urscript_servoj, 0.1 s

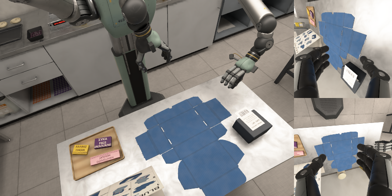R joints 134 26 -112 114 -57 34 96, 462 -29 382, 3 23 -97, 3 97 23, 81, tips 0 -54 145, 23 44 147, 0 44 147, -23 44 147. L joints 82 64 -100 80 -48 40 31, 579 320 154, 14 -71 -69, -5 69 -72, 81, tips 0 55 146, 23 -44 147, 0 -44 147, -23 -44 147. Torso joints 834. Base. Camera 962 -247 867, -58 18 -80, 43 90 -11
servoj([2.3446, 0.4602, -1.9470, 1.9892, -1.0033, 0.5870, 1.6759]) # right
rq_move(92) # right
set_thumb([0.000, -0.054, 0.145]) # right
set_index([0.023, 0.044, 0.147]) # right
set_middle([0.000, 0.044, 0.147]) # right
set_ring([-0.023, 0.044, 0.147]) # right
servoj([1.4360, 1.1242, -1.7375, 1.3918, -0.8414, 0.6985, 0.5408]) # left
rq_move(91) # left
set_thumb([0.000, 0.055, 0.146]) # left
set_index([0.023, -0.044, 0.147]) # left
set_middle([0.000, -0.044, 0.147]) # left
set_ring([-0.023, -0.044, 0.147]) # left
set_torso([0.834])
set_base([0.000, 0.000, 0.0000])

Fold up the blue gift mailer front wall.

servoj([2.2941, 0.5474, -1.9903, 2.0253, -0.9582, 0.5103, 1.6272]) # right
rq_move(130) # right
set_thumb([0.000, -0.044, 0.145]) # right
set_index([0.023, 0.032, 0.146]) # right
set_middle([0.000, 0.032, 0.146]) # right
set_ring([-0.023, 0.032, 0.146]) # right
servoj([1.4209, 1.1127, -1.7391, 1.3787, -0.8247, 0.6969, 0.5388]) # left
rq_move(129) # left
set_thumb([0.000, 0.045, 0.145]) # left
set_index([0.023, -0.032, 0.147]) # left
set_middle([0.000, -0.032, 0.147]) # left
set_ring([-0.023, -0.032, 0.147]) # left
set_base([0.000, 0.000, 0.0003])
